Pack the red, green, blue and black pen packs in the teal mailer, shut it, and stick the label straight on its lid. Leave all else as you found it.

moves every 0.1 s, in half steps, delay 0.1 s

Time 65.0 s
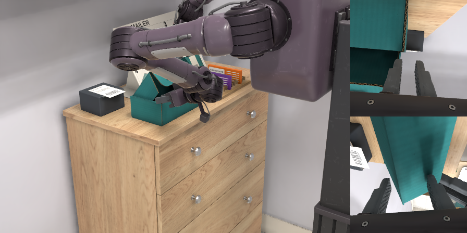C523 R487630651454587481577529444052e593558673 L485646630429539559436500423018e472579540

L455500537485512484500e497530462
L462510534487512487500e501520483
L480524520493506493500
R500502500499500498500 L497530507
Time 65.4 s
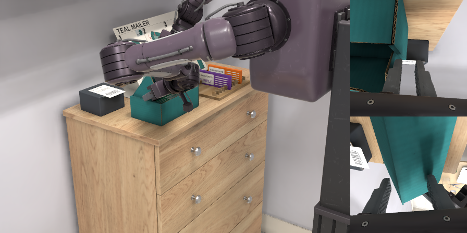C523 R487630651454587481578529444052e593558673 L475647637441555560429500430018e470584530

R495508503492500488500 L504518502
R490516507486500478500e442494485
R487522509483502473500e431490478
R487522509485502477500
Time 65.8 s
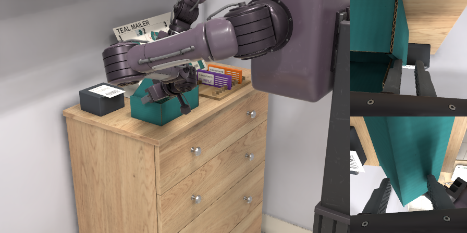C523 R487631651462589475580518443052e587557672 L474649638441555560429500430017e470585531

R492522505490500485500
R498522501498500497500
R506526498509502513500
R511532495518502524500
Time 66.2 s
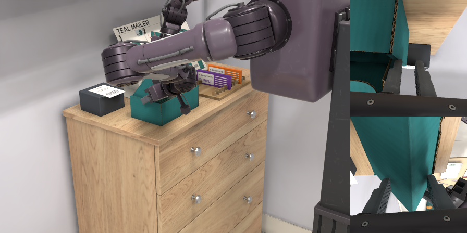C523 R485635652472591468581505442053e578557669 L474649638442555560429501430018e470585531

R513532494521502529500
R513530494521500529500
R509526496519500526500
R506520498513502520500
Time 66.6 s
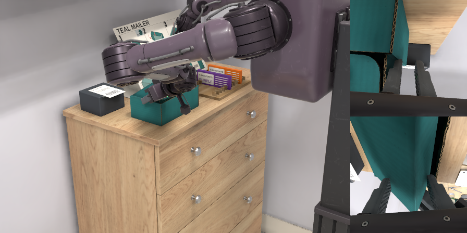C523 R487641650454587481578529444053e591563673 L474649638442555560429501430017e470585531

R503512501508502512500
hold
hold
R506500498492504488500
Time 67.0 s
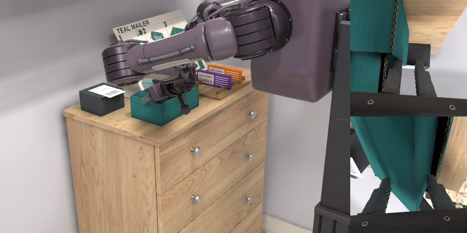C523 R488644650445583487574541446052e596565674 L474649638442555560429501430018e470585531

R512500492484508479503
R515504490481508474500
R516510487480504473500
R513512491480500473500
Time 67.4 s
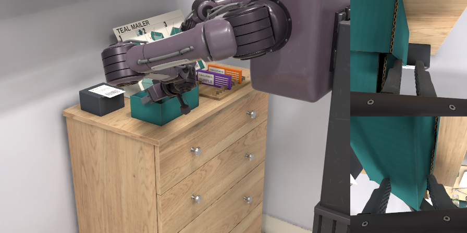C523 R490644649455587481576526440052e592564673 L474649638442555560429501430017e470585531

R510514493479500471500
R507516496479500471500e439498480
R505516497478500474500e438496478
R502510499483500478500
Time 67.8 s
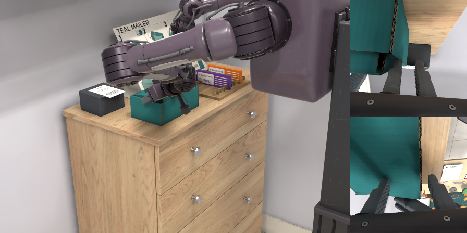C523 R491647647474591467578500438056e582564670 L474649638442555560429501430017e470585531

R502508499485500481500 L503506498
R502510499489500486500 L502480492
R502512499495500492500 L500450488496504500500
R502506499498500497500 L491438497489514512500
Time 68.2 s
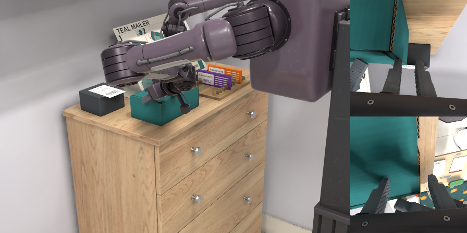C523 R491649647487589456577481439055e572564666 L474648638442556560428500430018e470585529

R504500500 L482450505479524523500e488464503
R504474500 L477474515475530528500
R509446506501504502500 L473490520474532529500
R531442533502518511500 L475496521472534530500
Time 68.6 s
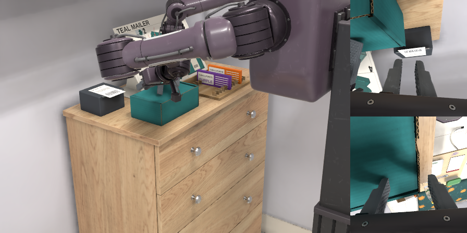C523 R492647647489588455577479440055e572563665 L470638639444555562419481444018e468579528

R559458557502534518500 L477496520473534532500
R574476574502542522500 L480496520473534532500e503452527
R578486580504544524500 L480496520473534532500e503454527
R574490578502542525500 L474498519474534529500e503456527
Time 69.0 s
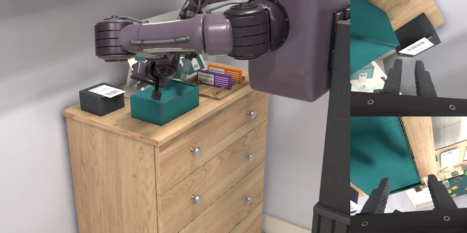C523 R502638659469587461563489424055e597562674 L464638644447556564417452473018e467569533

R567492573502540522500 L470500517474534529500
R554494561502534518500 L470498517474534529500
R539494542501524513500 L474500515472534530500
R521496522500512507500 L474498515474532529500
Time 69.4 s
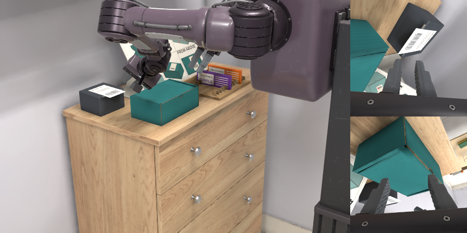C523 R517636675446580476539499408055e627565673 L459638649451557566428431506018e469560538

L477498515475532528500
L480500513479526523500e514480529
L485498510485518517500e514484525
L492498503492510510500
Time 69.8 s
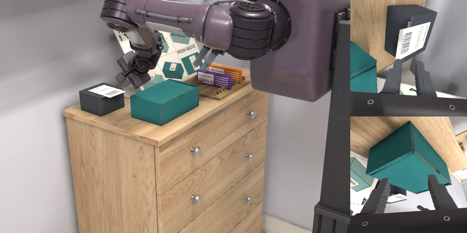C523 R519636678442579479534500406055e631565671 L453638653454560566450422537018e472553544

hold
hold
hold
hold
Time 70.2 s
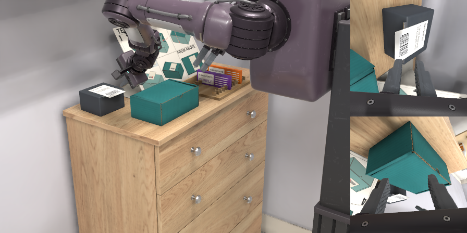C523 R519636678442579479534500406055e631565671 L452638654455560566453421540018e472553544

hold
R499498498
L502498496
hold
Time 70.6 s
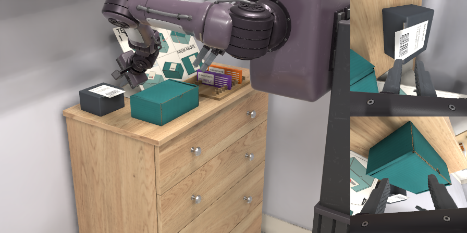C523 R519636679442579479534500406055e631565671 L452638654455560566453421540018e472553544

R501498497
hold
hold
L495506503500500500538
L490514511
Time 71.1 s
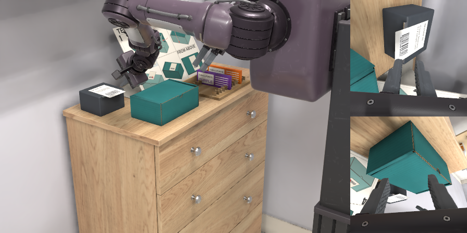C523 R519636679442579479534500406055e631565671 L452638654455560566453421540018e472553544

L488518515e504532514
L488516515e502538511
L487518513
L487518513
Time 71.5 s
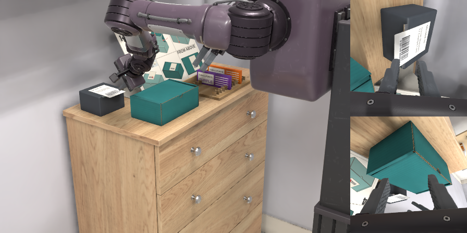C523 R519636679442579479534500406055e631565671 L449643658455560566453421540039e473560547

L488516515
L490516514
L488516515
L488516515
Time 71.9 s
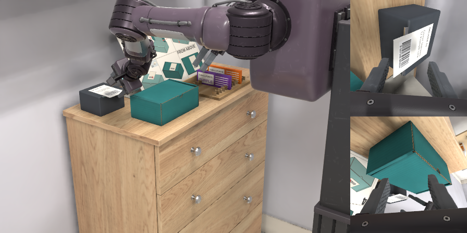C523 R519636679442579479534500406055e631565671 L447647662455560566453421540056e474563550

L489512512
L492510510
hold
L501500497
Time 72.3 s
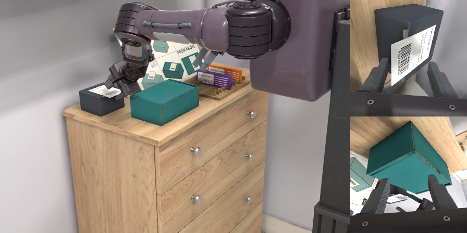C523 R519636679442579479534500406055e631565671 L444650665455560566453421540056e477567553

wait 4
L501498497500500500460
L502498496500500500460
L502498496500500500460
hold
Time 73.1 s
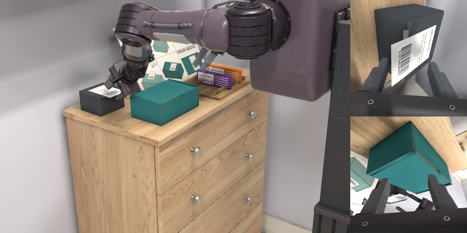C523 R519636679442579479534500406055e631565671 L444650665455560566453421540056e477567553

hold
hold
hold
hold
L498496497503500501460
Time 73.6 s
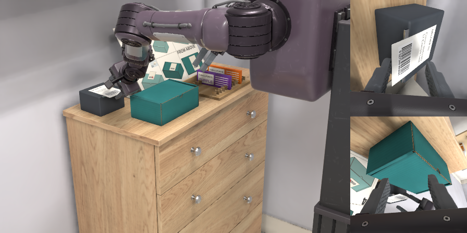C523 R519636679442579479534500406055e631565671 L445650665455561565453422541042e477567553

L492492503503500501471
hold
hold
L492502503
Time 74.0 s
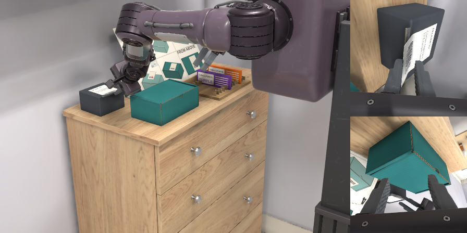C523 R519636679442579479534500406055e630565671 L445649665455560566453421540011e477567553

hold
hold
hold
L509492492
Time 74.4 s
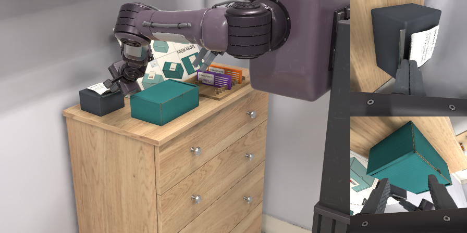C523 R519636679442579479534500406055e631565671 L444649666454559566454421539000e477567553

L515468490
L530444488e492462491
L556434480e492450488
L578438473
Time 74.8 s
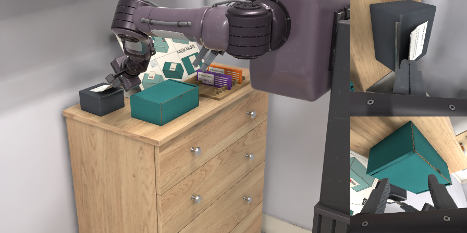C523 R519636679442579479534500406055e631565671 L447643664455560566453421540000e475562551

L589448471
L595458477500498500500
L601466487e513488520
L604474502500496500500e526496540
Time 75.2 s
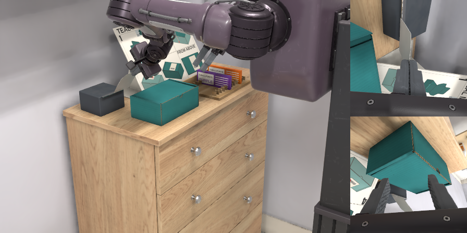C523 R519636679442579479534500406055e631565671 L466631659455560566453421540000e474554548

L602482517500494500500e538508559
L590492525
L570498526500496500500
L542502518500496500500
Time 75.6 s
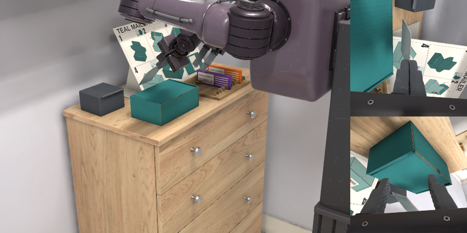C523 R519636679442579479534500406055e631565671 L487627662453560565452421538000e481555558

L517500504
L502498496
hold
hold
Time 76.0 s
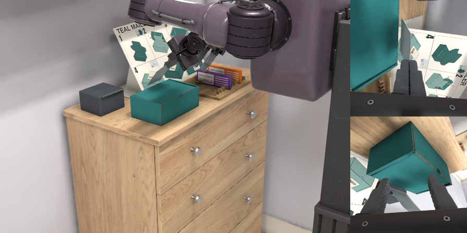C523 R519636679442579479534500406055e631565671 L493628665452560564451421538000e484557562

R502498499500502500460 L504514495
R498498497500500500460 L506532494
R476504492502492499460 L508538490
R449512488503484498500 L510536489
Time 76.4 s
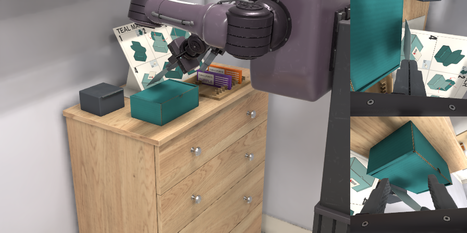C523 R519636679442579479534500406055e630565672 L493631664452560564451421537000e485559563

R426518486502478496460e399500520 L512534485
R411520484502472496469 L515532483500498500500e510514512
R405518483502470496500 L515532483
R410522482502470496500 L515532486
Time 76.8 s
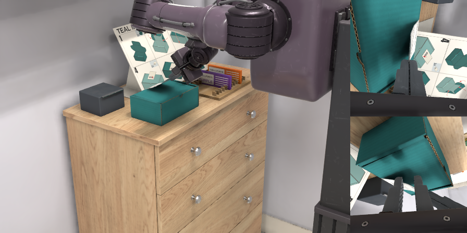C523 R504640677448580471549500413015e611566675 L496639662451560563451421537000e486562564

R420526483503474498500 L512534490
R434528486503478498500 L506528494
R463532491 L502516496
R490532495
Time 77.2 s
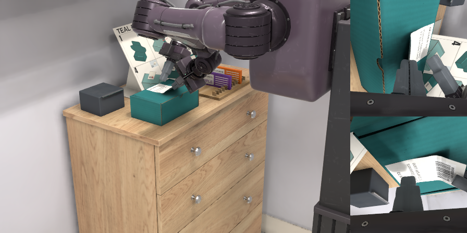C523 R485646674457582462566500425000e584567671 L498647661451560563451421537000e487566565

R503520498501500502500
R503506498
hold
hold
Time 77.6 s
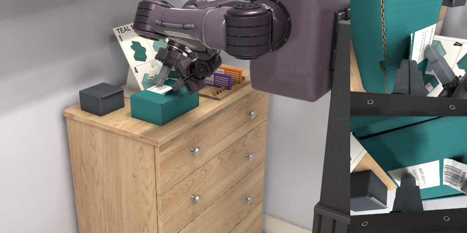C523 R484650673457582461567501426000e581569670 L498647661451560563451421537000e487567565

L501498497499502498514
hold
hold
hold
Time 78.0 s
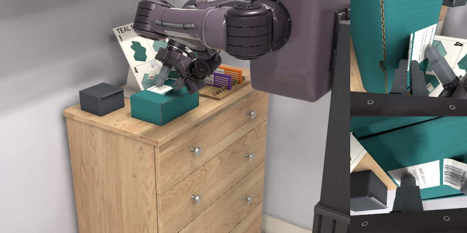C523 R484650673457582461567501426000e581569670 L498648661451560563451421538011e487567565

hold
hold
L502494496
L503490493
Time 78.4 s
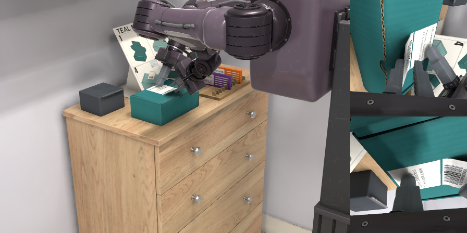C523 R484650673457582461567501426000e581569670 L498647661452561563451421538014e487566565

R503500498 L509480485
R507486496 L518468469
R521480484 L515462445e476486478
R542484466502500499500 L499456417e462478456
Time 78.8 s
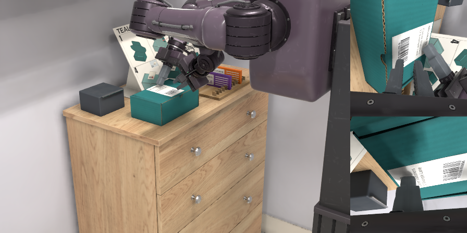C523 R484648673457582462567500426000e582568670 L501642656452561563451422538014e485565563

R544500462 L480456399501498502500e451476439
R527518475 L465462394e451472425
R508522490 L462468408e457472426
L466478429e469476437
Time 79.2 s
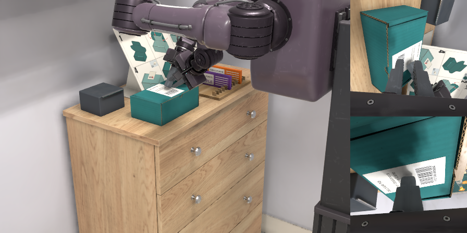C523 R492650667458582462567501426000e591569673 L496634635451560564452421537014e475560551

R501498497 L478486455
R504486495
R518478484 L500498496
R541484468 L503498498500500500500
